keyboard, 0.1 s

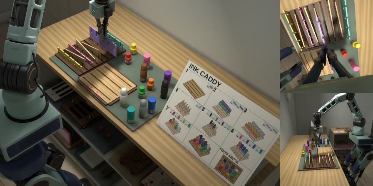R -122 949 1291, -1 100 3, 72 -1 69, 4. Base. Camera 1910, 4 71 70, 100 -5 0

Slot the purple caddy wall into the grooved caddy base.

> d12 f1 s19 x4
